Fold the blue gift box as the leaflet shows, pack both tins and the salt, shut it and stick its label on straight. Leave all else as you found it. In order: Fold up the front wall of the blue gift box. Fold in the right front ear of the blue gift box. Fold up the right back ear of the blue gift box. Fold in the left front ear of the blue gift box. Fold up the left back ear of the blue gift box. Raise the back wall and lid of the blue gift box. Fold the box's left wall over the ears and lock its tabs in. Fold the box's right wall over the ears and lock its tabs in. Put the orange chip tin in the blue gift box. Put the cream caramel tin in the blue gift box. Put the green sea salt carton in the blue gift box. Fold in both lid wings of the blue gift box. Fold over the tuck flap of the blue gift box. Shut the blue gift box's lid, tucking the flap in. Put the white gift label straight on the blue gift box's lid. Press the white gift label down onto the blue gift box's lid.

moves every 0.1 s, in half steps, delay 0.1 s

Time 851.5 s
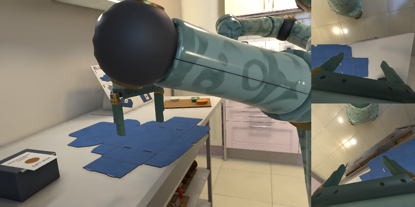C512 R563541466501600500427500432110e628488498 L488545390500600499427500431110e495497318

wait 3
Re500496500 Le500494500
hold
Re502492498 Le502486500
R502502500e502490498 L502502500e502484500
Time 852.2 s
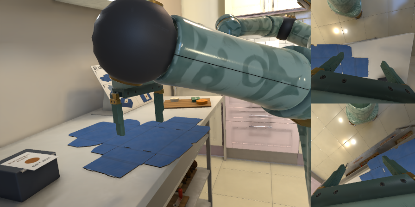C512 R563541466501600499427500432110e628487498 L488545390500600499427500431110e495495318

Re502488498 Le502480498
Re502488498 Le502480500
Re502486496 Le502478500
R500502500e502484496 Le502476500
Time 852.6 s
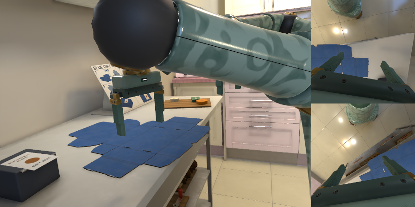C512 R563541466501600500427500432110e628484497 L488545390500600499427500431110e495491318

Re501482494 L500500500e502472500
Re501482494 Le502472502
Re501482494 Le502470502
Re501482494 Le502468502
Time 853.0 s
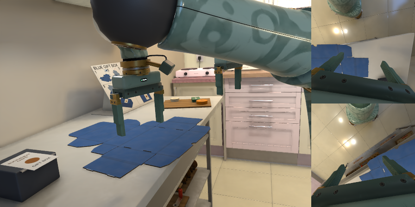C512 R563541466501600499427500432110e629479496 L488545390500600499427500431110e496484318

Re501480494 L500498500e502466504
Re499480494 Le502468504
R500500500e499482494 Le502472504
Re499484494 Le502474502
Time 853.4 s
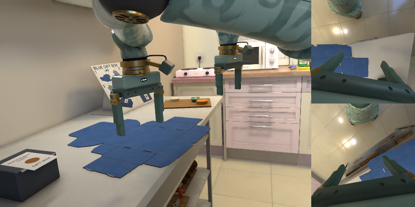C512 R563541466501600499427500432110e629475494 L488545390500600499427500432110e496477319

Re499482494 Le500474504
Re499480492 L500498500e501470506
Re499480492 Le501468508
Re499480492 Le501468508
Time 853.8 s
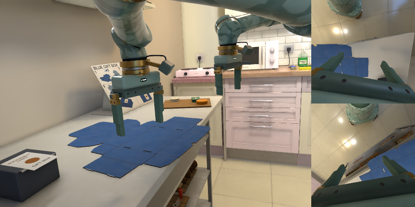C512 R563541466501600499427500432110e629472493 L488545390501600499427500431110e497473320

Re499480492 Le501468508
R502498500e499480492 L502498500e501468510
Re499482492 L502498500e501468510
Re499482492 L500498500e501470510
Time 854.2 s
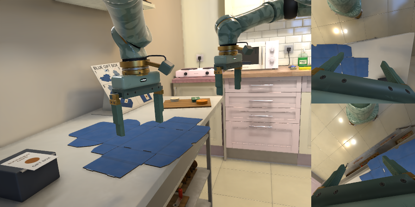C512 R563541466501600499427500432110e628467491 L488545390500600499427500432110e497464323

Re497484492 L500498500e501476508
Re497486494 Le501480506
R500498500e500490496 Le501484506
Re500490496 Le500484504
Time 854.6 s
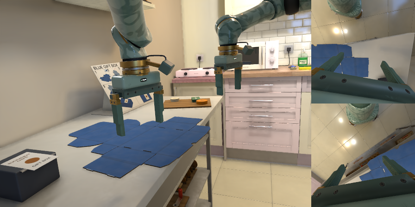C512 R563541466501600499427500432110e628464490 L488545389500600499427500432110e497460325

Re500490496 Le500486504
Re500492496 L500496500e500490504
Le500492502
R502498500
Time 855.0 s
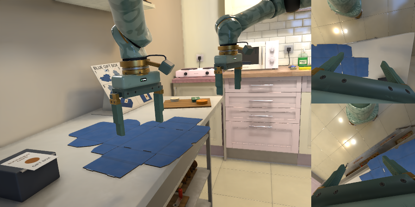C512 R563541466501600499427500432110e628462489 L488545390500600499427500432110e497457326

R502498500
hold
hold
hold
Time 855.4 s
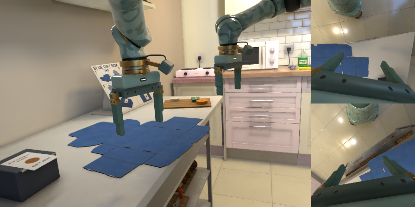C512 R563541466501600499427500432110e628462489 L488545390500600499427500432110e497457326

hold
B502499502
B505497505
B508496507
B510496508
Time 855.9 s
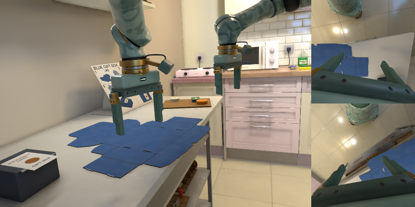C512 R562541467501600500427500431110e626462491 L487545390500600499428500431110e497457327

B512495510
B514493513
B517492515
B519491516
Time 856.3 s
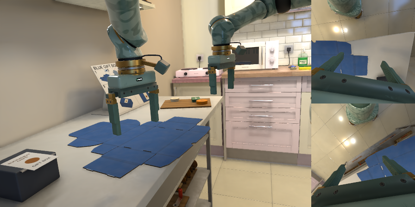C512 R556541470501600500430500429110e619462497 L484545391500600499430500428110e497457328

B520491517
B521490519
B523489520
B525489521
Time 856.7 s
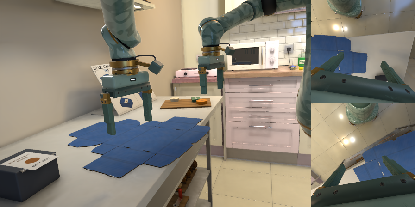C512 R548541476501600500434500425110e608462507 L480545393500600499434500425110e496457331

B526489522
L500500500 B527488523
B527487524
B527487524
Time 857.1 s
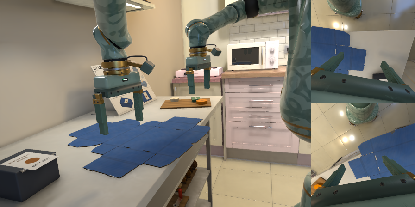C512 R536541482501600500439500421110e595462517 L475545395500600499439500420110e495457334

B528487524
B528487524
B527488524
B527488523
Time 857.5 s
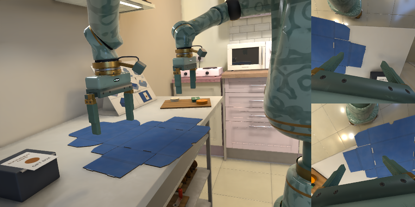C512 R524541488501600500445500416110e579462527 L469545396500600499446500416110e493457337

B526488522
B525488522
B525489521
B524489520
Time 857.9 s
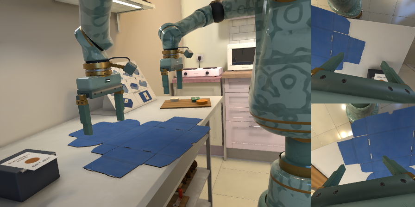C512 R512541493501600500451500413110e565462535 L464545397500600499451500413110e492457340

B521490519
B519491517
B518492515
B516493514
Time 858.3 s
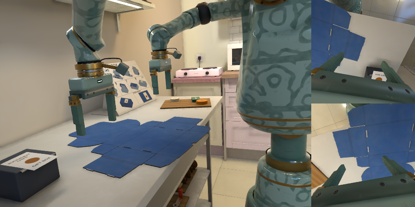C512 R502541496501600500456500410110e553462541 L459545398501600499456500410110e490457342

B514494512
B512494510
B509495508
B507497506
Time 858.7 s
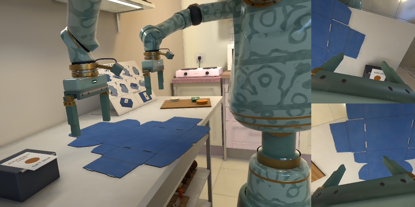C512 R495541497501600500459500409110e546462544 L456545398501600499460500409110e490457343

B505498504
hold
hold
hold
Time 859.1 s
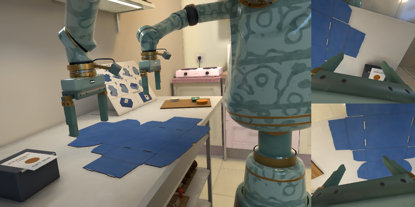C512 R493541498501600500460500408110e544462545 L455545398501600499460500408110e489457344

hold
hold
hold
R502500498
